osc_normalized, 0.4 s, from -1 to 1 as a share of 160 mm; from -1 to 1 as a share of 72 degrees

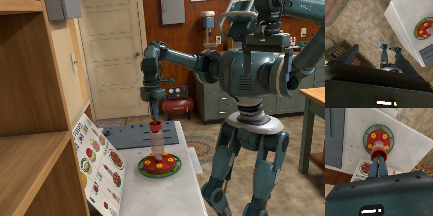R 539 -96 248, 1 0 -100, 6 100 0, 4. L 433 318 444, 0 0 -100, 0 -100 0, 110. Base. Camera 1187 716 653, -61 -72 -34, -74 67 -8

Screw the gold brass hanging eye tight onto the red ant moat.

[-0.001, 0.002, -0.044, 0.002, -0.003, -0.063, 0.99, 0.000, 0.000, 0.000, 0.000, 0.000, 0.000, -1.00, 0.000, 0.000, 0.000]
